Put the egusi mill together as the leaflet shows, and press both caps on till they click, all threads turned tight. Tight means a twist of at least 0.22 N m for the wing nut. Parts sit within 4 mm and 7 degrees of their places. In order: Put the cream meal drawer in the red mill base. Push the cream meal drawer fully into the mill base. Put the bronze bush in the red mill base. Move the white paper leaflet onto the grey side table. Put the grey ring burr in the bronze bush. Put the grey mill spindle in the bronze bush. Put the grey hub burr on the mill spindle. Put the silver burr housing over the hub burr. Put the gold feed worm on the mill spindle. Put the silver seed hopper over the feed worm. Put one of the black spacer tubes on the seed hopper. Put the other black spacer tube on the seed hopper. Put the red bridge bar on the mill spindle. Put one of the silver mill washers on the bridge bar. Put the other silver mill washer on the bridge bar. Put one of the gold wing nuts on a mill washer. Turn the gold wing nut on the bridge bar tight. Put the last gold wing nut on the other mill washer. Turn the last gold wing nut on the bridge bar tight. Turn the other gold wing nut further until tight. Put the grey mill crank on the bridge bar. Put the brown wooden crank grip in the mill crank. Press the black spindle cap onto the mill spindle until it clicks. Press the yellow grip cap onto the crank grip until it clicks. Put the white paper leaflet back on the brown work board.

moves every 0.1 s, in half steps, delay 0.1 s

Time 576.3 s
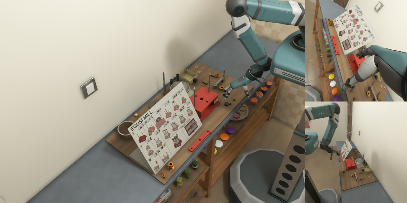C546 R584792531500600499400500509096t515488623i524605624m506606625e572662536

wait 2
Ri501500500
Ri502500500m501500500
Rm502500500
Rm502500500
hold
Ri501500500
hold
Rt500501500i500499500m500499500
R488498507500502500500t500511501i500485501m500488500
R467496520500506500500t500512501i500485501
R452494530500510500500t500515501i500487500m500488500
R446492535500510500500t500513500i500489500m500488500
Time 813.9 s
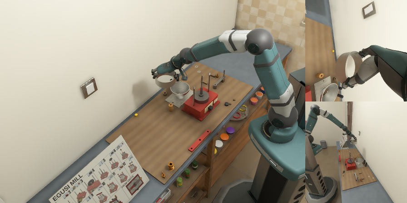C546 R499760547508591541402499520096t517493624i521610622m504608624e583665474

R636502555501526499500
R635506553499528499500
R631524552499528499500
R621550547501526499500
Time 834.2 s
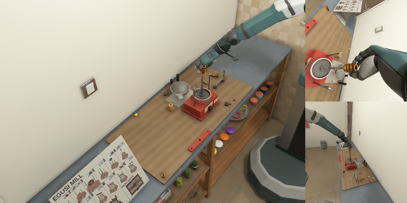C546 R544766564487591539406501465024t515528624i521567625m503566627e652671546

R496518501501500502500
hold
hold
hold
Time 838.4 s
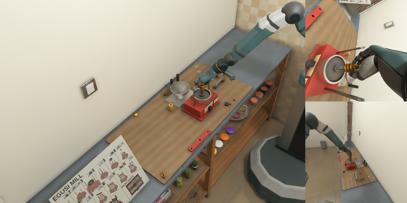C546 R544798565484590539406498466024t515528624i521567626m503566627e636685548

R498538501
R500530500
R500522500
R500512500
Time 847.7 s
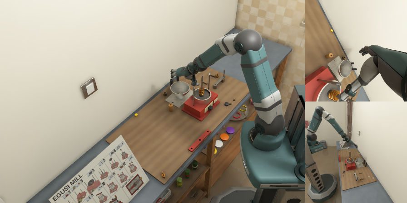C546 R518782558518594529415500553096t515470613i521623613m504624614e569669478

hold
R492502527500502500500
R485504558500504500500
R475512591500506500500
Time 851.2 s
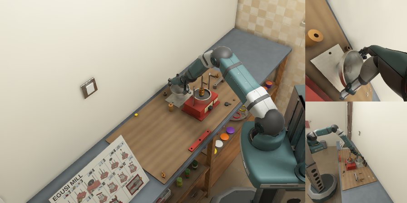C546 R513827591520594527420500560096t515475616i521616619m504617619e555710512

Rt500499499i500492504m500495503
Rt500496497i500492504m500495503
Ri500499501m500495503
Rm500495503
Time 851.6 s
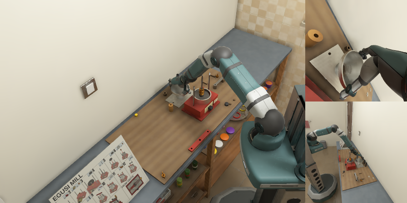C546 R513827591520594527420500560096t515472613i521611622m504611623e555710512

Rm500495503
Rm500495502
Rm500495501
Rm500499500
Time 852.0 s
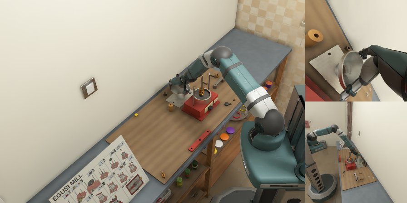C546 R513827591520594527420500560096t515472613i521612621m504607625e555710512

Rt501504502i500493502m500498500
Rt501510505i500488504m500496501
Rt501517508i500484505m500492501
Rt500517507i500485504m500492501
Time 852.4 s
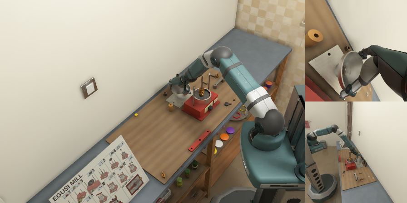C546 R513827591520594527420500560096t515477617i521607623m504605625e555710512

Rt500518506i499483505m500489501
Rt500518505i499482505
Rm500488501
Rt499515504i499478506m500486501
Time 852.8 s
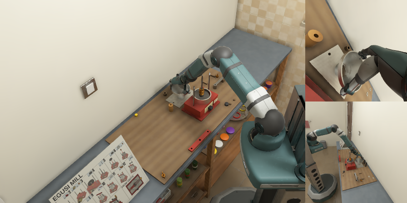C546 R513826591521594527420500560096t516480619i521609623m504606625e555709512

hold
R500504500i499479506
Rt499510503i500488504m501500500
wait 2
Rm500498500
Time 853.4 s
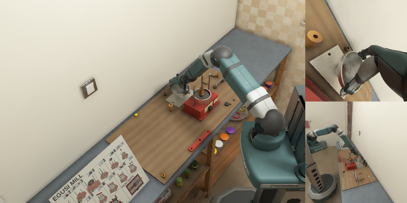C546 R512826591520594527420500560096t515480619i521610622m504607625e555709512

hold
Ri500492503
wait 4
R501478498
R496448492
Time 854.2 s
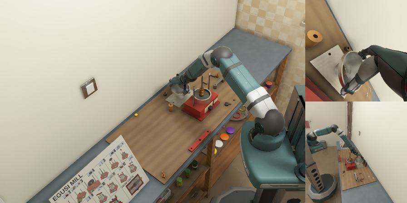C546 R513826591520594527420500560096t515481620i521612622m504609625e555708511

R487422478500496500500
R476414455500492500500
R458422429500488500500
R449434413498484499500
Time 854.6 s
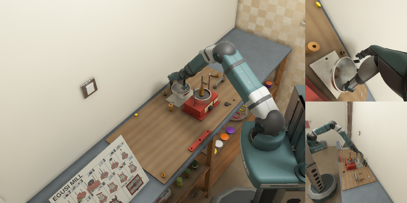C546 R507808582518594529417499556096t515489622i521601626m504605625e556694502

R464462437
R486486475
hold
R499500502500500500500t500495499i500504499m500505498
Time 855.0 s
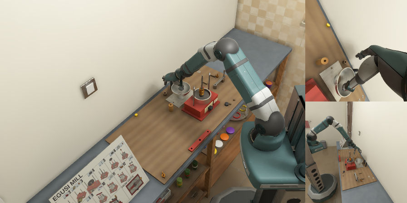C546 R503803574517594529415500552096t515489622i521601626m504605625e555689497

R501500498t500487495i500521489m500517490
Rt500482491i500520489m500516490
Rt502485492i500516490m500513491
Rt499492494i500507494
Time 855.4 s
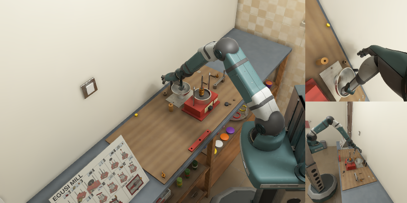C546 R503803574517594529415500552096t515475616i521619617m504620617e555689497

Rt500497497
hold
hold
hold
hold
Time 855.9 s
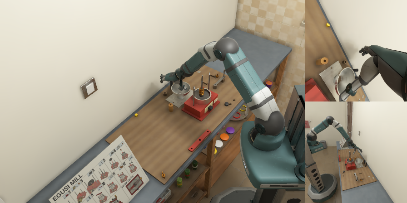C546 R503803574517594529415500552096t515470612i521624612m504624614e555689497

hold
R498500499
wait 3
R503486503
R505476508500502500500
R513496522500504500500
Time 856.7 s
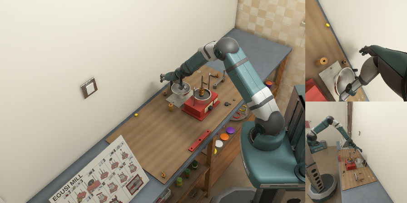C546 R503801575517594529415500552096t515470612i521624612m504624614e556688497

R522528534500506500500
R529548543500508500500
R530550545500508500500
R525542537500506500500
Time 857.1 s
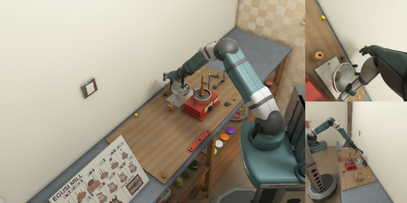C546 R509810584519594527418500557096t515470612i521624612m504624614e556694503

R518530526
R510516514502502501500
hold
R503500499500500500500
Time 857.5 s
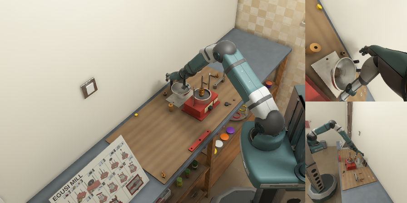C546 R511813587520594528419500558096t515470612i521624612m504624614e556698506

hold
hold
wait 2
R505518508
R510538514500502500500
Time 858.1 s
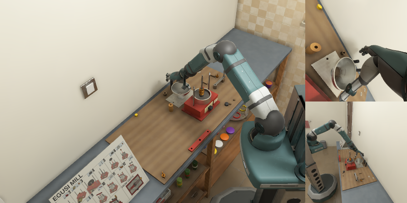C546 R511813587520594528419500558096t515470612i521624612m504624614e556699506

R511550517500504500500
R511548517
R510542512
R507534509502502501500
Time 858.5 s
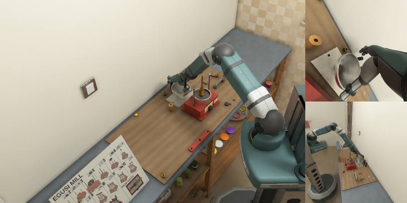C546 R513823590521594527420500560096t515470612i521624612m504624614e556707511

R504520506
hold
hold
hold
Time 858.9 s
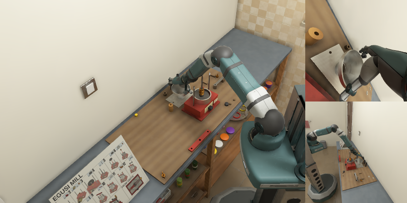C546 R514827591521594528420500561096t515470612i521624612m504624614e556709512

R500500500t500504503i500495504m500495504
hold
Ri500494504m500495504
Rt500502501i500494504m500495503
Rt500502501i500494504m500495504
